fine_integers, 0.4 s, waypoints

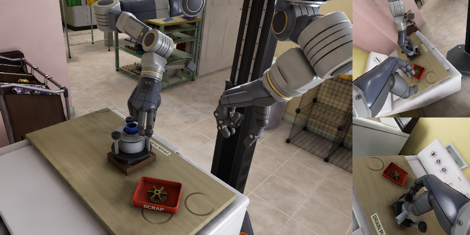R 476 46 147, 0 -1 -100, 84 54 -1, 26, tips 15 26 124, 23 67 125, 5 67 125, -10 43 56, -22 42 51. L 483 324 273, 1 0 -100, 0 100 0, 29, tips 15 -24 124, 24 -69 125, 6 -69 125, -10 -40 66, -21 -40 59. Base. Camera 913 550 567, -64 -59 -49, -71 70 7
47631,4573,14700,15042,27569,-154,2561,1485,2631,12396,2341,6690,12500,543,6692,12519,-1016,4256,5597,-2193,4173,5064,48282,32369,27281,-4,31365,-49,2946,1523,-2448,12419,2409,-6906,12523,608,-6882,12467,-988,-4020,6604,-2106,-3959,5941,0,0,0

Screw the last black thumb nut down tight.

47780,4645,14923,6233,30811,-18,2764,1486,2566,12397,2343,6679,12496,644,6818,12518,-1013,4047,6363,-2155,3967,5654,48295,32441,27263,-5,31369,-53,2938,1542,-2439,12420,2462,-6978,12523,606,-6889,12464,-990,-4021,6603,-2080,-3961,5956,32,31,2
